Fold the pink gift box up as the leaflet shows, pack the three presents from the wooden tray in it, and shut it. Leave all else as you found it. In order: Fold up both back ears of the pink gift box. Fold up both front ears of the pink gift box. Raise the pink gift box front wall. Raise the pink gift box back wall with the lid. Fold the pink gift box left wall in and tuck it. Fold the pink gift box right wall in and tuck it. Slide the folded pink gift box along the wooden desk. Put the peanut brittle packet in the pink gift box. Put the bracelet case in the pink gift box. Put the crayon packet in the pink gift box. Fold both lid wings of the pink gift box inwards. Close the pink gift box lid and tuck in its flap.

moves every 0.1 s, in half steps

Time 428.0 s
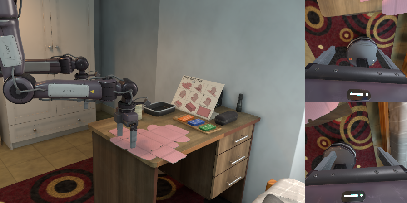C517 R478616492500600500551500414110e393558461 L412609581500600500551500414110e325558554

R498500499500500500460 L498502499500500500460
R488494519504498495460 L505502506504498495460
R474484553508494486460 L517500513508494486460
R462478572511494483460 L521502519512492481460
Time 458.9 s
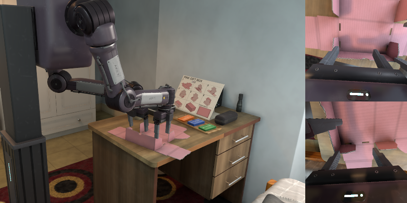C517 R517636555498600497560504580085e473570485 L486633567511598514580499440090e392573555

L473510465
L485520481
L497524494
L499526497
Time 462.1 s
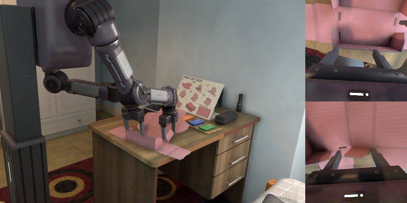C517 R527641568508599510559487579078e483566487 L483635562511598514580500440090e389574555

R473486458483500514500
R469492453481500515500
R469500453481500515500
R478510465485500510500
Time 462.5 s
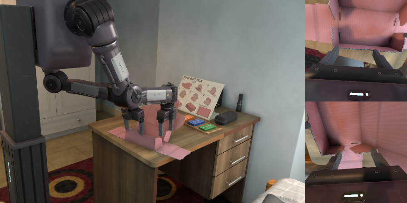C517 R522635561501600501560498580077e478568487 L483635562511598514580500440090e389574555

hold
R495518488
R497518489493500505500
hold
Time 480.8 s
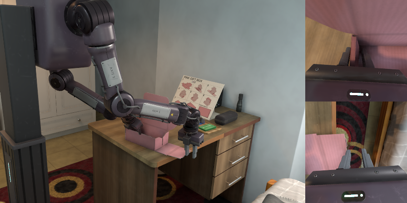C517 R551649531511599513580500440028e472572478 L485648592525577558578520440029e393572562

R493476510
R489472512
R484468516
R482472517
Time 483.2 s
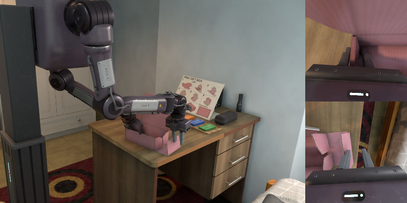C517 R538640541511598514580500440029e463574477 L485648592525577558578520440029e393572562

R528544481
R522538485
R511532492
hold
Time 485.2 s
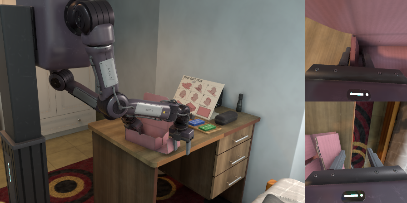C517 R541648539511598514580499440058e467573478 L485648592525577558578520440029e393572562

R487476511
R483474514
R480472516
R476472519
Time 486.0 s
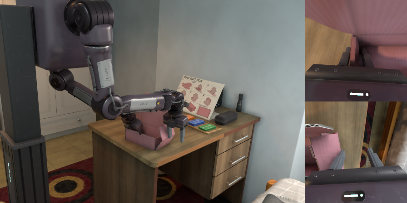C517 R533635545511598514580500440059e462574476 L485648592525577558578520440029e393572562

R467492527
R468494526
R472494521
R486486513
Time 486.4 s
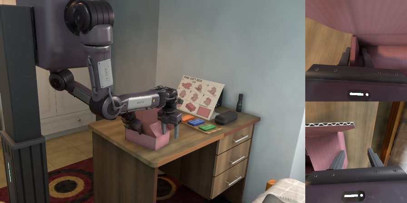C517 R527633549511598514580500440060e461574476 L485648592525577558578520440029e393572562

R497478505
R495480504
R489490508
R480500516
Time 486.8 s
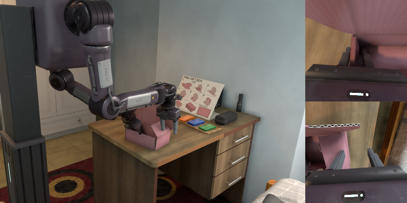C517 R525629551511598514580500440060e460574475 L485648592525577558578520440029e393572562

R471508523
R470516525
R472520521
R483516514
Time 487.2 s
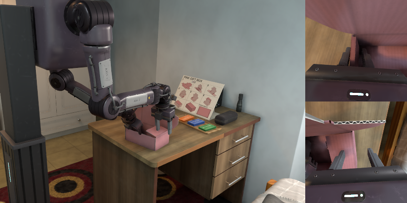C517 R519631555511598514580500440060e460574475 L485648592525577558578520440029e393572562

hold
hold
hold
hold
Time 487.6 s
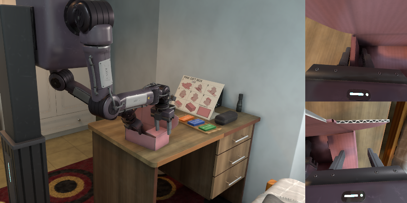C517 R519631556511598514580500440060e460574475 L485648592525577558578520440029e393572562

R490520510
R482534517501500498497
R489534519511500492500
R501530519522500485493
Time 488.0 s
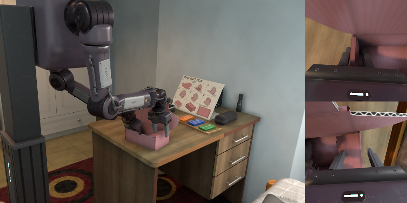C517 R516637559515597519580500440060e459574475 L485648592525577558578520440029e393572562

R507528520527500480500
R512526520528500479491e475502475
R514524521528500479500
R515522519528500479500
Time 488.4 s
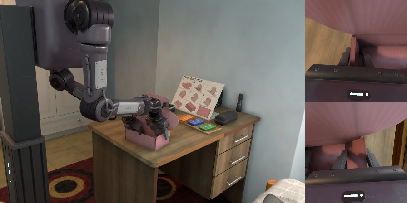C517 R519642563529587539580500440049e454575470 L485648592525577558578520440029e393572562

R516516518528500479497
R516508513525500479487
R513504505511500483500
R511506497498500487490
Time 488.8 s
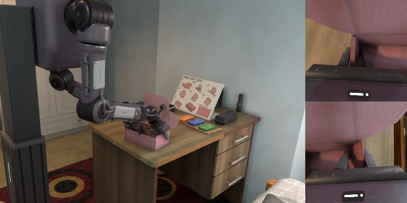C517 R521643565540577550580497440031e452575466 L485648592525577558578520440029e393572562

R510506494492500486500
R509506496488500484490
R515506494486502483490
R515508494488502484490
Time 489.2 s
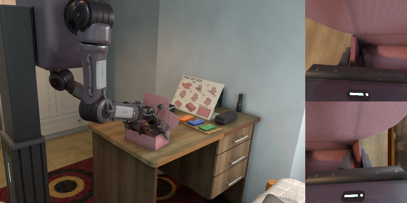C517 R523643564548576544579484441024e454575466 L485648592525577558578520440029e393572562

R515506494492502489490
R514508496496502495490
R511516497
R510526499497502496490
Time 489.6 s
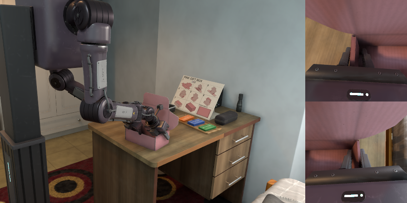C517 R523643563550575543579481442020e455575466 L485648592525577558578520440029e394572562

R507532499
R506538501
R504540500497502501494
R501538498
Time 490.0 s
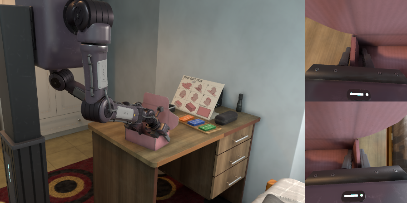C517 R524646563550575544579481442018e456575467 L485648592525577558578520440029e394572562

R500540500496502498492
R501542498495502497511
hold
hold
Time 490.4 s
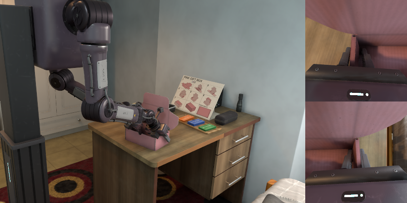C517 R525646563550575543579481442018e456575468 L485648592525577559578520440029e394572562

hold
hold
R500530500
hold
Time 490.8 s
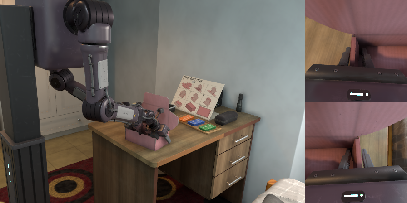C517 R524648563550576541579479442029e456575468 L485648592525577558578520440029e394572562

hold
hold
hold
R498510504510502507500 L499512502500498488500
R497496505518502517490 L500496500493498480490
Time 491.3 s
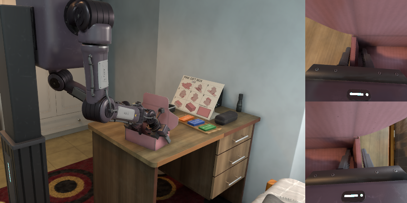C517 R524648563546578543580485441029e456575468 L485648592528578556579514440029e392573562

R500490504522502519500 L499492502491498475500
R499490502520500518500 L500494500491500475500
L499496497495500484500
L499498497
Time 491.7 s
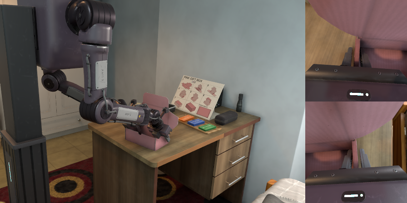C517 R524646564539577551580499440019e454575465 L485646592538577552580500440019e383574562

R498502499502500501500
R500504500502500501481 L500504500500500500481
hold
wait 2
R497504501 L496502500500500500500
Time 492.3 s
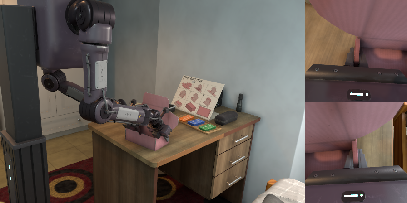C517 R524646564538577552580500440009e454575465 L486646592538577552580500440009e383574562

R488504509498498499500 L485502508500498500500e488498514
R476504523498496499500 L470502518500496500500
R463504539500494500500 L456502531500494500500
R455504546500492500500 L446504537500492500500
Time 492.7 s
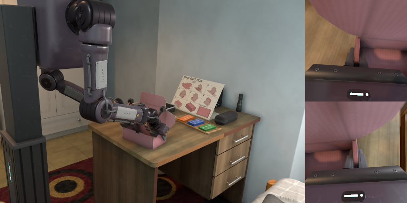C517 R519646569537577553582500443009e453575468 L480646596537577553582500443009e378573565

R452504551498492499500 L441504538500490500500
R452504551500490500500 L441502538500490500500
R453504549500490500500 L441502536502490501500
R453504549500492500500 L441502536502490501500
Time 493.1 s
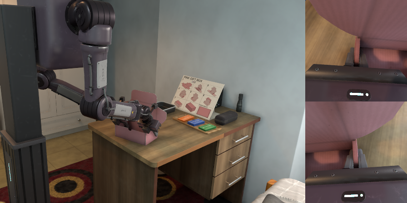C517 R508646581533577555586500449009e452575474 L467646604533577555586500449009e369572566

R451504548500492500500 L441502536500490500500
R451504548500492500500 L441504536500490500500e458488514
R453504549498492499500 L443502537500490500500
R454504548498492499500e507494533 L444502536502490501500
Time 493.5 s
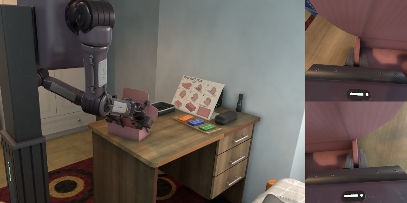C517 R497646592529577557589500455009e451573481 L455646613529577557589499455009e359570568

R464504537500492500500e518496521 L456502526502492501500
R476504523500494500520e520498513 L470502518502494501520
R490504510e514500508 L486502508
hold
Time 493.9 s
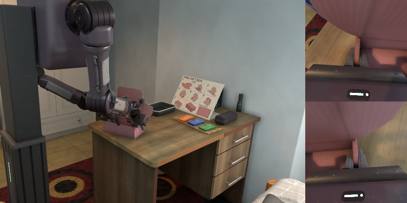C517 R491646598527577559591500459009e455573484 L448646617526577558591500459009e355569569

L498502499
hold
hold
hold
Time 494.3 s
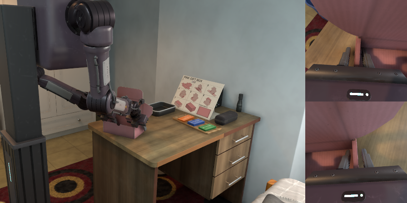C517 R491646598527577558591500459029e455573484 L447646617526577559591500459029e355569569

hold
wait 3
R499500497
R500498496 L500500496
R500500496
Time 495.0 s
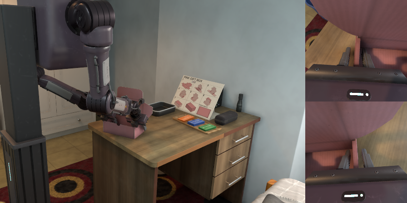C517 R491645598527577558591500459029e455573484 L448646617526577559591500459029e355569569

hold
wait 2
R498500499 L503500499
R498494499 L507492499
R498462499 L505460498
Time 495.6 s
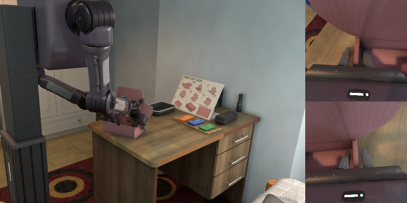C517 R491645598527577558591500459029e455573484 L448646617526577559591500459029e355569569

R499428497 L501426498
R499414497 L499414497
R502422492500502500539 L498420492500502500471e477482526
R527452462499510502500 L489438474500516500500
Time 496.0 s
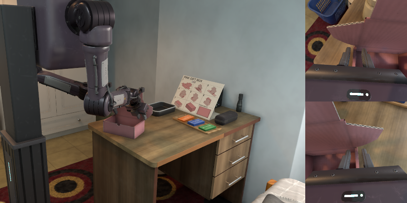C517 R491628597527577558591500458029e453574479 L448628616527577558591500458029e350566573

R553482428497518505500 L479458455500528500500
R561496413499520506500 L473466444500532500500
R562498411500520504500 L476468444500534500500
R564498412498520504500 L482476454500536500500
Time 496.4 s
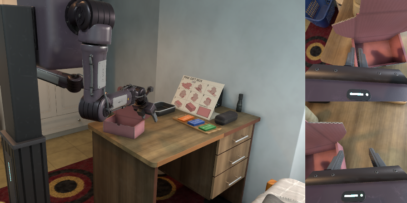C517 R504625580532579553584502446068e452575468 L443619606539577550579500438001e336557575

R564496412497522505500 L489486466500532500500
R564498412497522505500 L496494482500520500500
R563498414497520505500
R564496412497520505500
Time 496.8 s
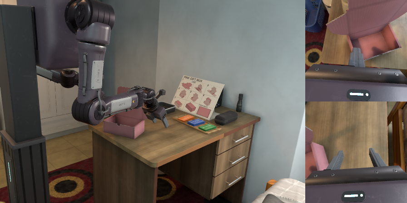C517 R518624561537581546574504433068e449574460 L441617602547577543568500427000e330551577

R562496411498520504500
R562496411498522504500
R560496410497522505500
R561496413497520505500
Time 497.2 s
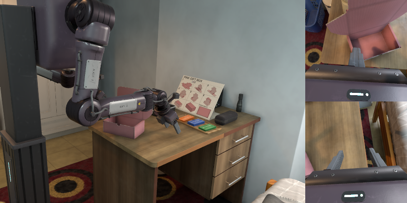C517 R532622541540583538562506422068e445574457 L442617602547577543568500427000e330551577

R561498413497520505500
R561498413497522505500
R559496412498522504500
R562496411498520504500
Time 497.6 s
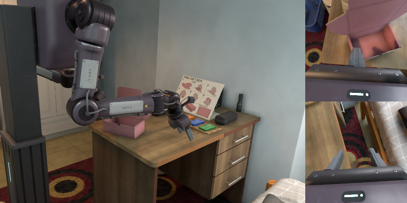C517 R545621522543585530549506413068e444574460 L442617602547577543568500427000e330551577

R562496411497520505500
R559496412495520504500
R559496412495522504500
R559496412497522505500
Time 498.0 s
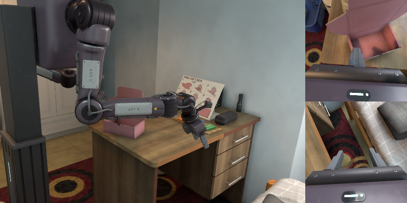C517 R559620503543588521534505406068e449575465 L442617602547577543568500427000e330551577

R561494413498520504500
R559494412498520504500
R559494412497522505500
R559496412497522505500
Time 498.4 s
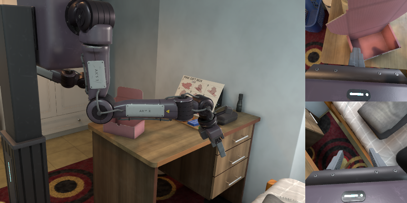C517 R572619483542590513519505402068e460575467 L442617602547577543568500427000e330551577

R559496412498520504500
R558494411497520505500
R558494411495522504500
R558494413496522503500
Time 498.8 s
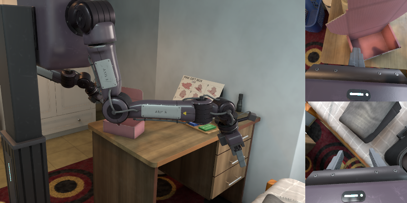C517 R586618464540591504503504400068e474572464 L442617601547577543568500427000e330551577

R557494412498520504500
R557494412497520505500
R555494416497522505500
R543494434496520503500
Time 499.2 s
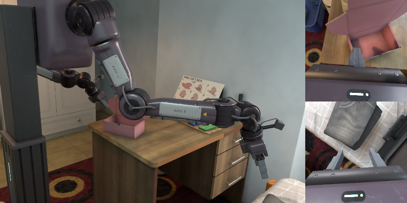C517 R599616445537593497486502401068e489565458 L442617601547577544568500427000e330551577

R528496454496518503500
R511498476496512503500
R501498494
hold
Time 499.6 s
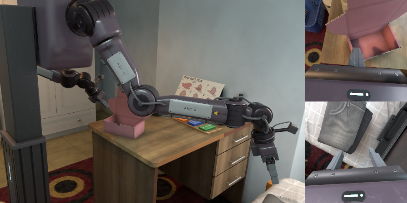C517 R603616438534594492478500403068e494562455 L442617601547577544568500427000e330551577

R497500501501500498500
hold
hold
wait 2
R497498501 L496502500
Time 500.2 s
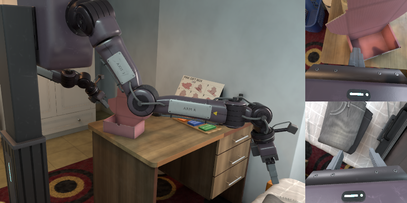C517 R603616438535593492478500403068e494562455 L442617601547577544568500427000e330551577

R495498502 L495502502
hold
hold
hold
B500500502
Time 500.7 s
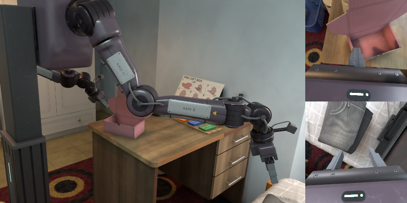C517 R603616438535593492478500403068e494562455 L441617602547577544568500427000e330550578

B501500508
B502500518
B504500528
B505500536
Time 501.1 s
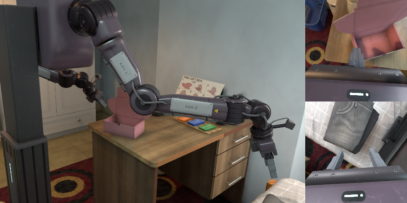C517 R606616449535593494483500402068e497562460 L437617604544577546572500430000e326550574

B506501544
B506501552
R497498500 B507501559
B508500564
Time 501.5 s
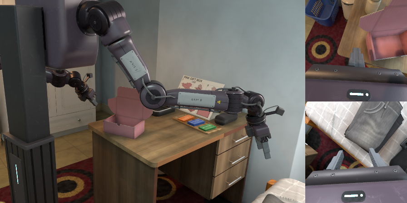C517 R613616484536593499498500400068e503562478 L421617610537577552582500442000e317550564

B509501569
B509501574
B510501577
B510501579
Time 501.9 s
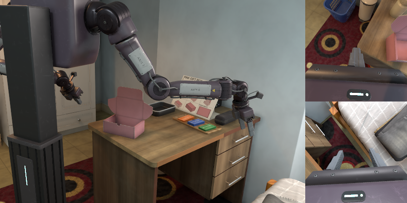C517 R612615534536593508521500402068e507562504 L397617614525577559593500462000e307551546

B510501580
B510501579
B510501577
B509501575
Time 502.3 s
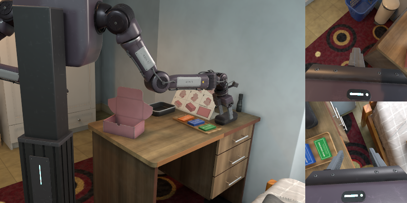C517 R601616588532593516544500410068e505562532 L373617614509577563599500486000e301551524

B508501571
B508501567
B508501561
B507501554
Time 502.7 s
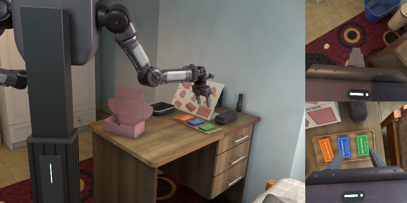C517 R579616629528593522562500421068e498562556 L351617607496577564600500507000e299550505

B506500547
B505500539
B504500530
B502500521
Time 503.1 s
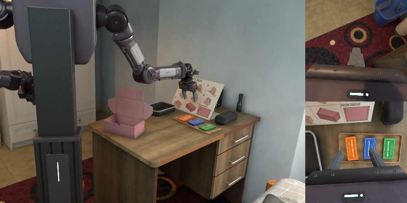C517 R563616652525593525571500429068e492562569 L339617602488577563598500519000e301550494

B501500512
hold
hold
B500500500
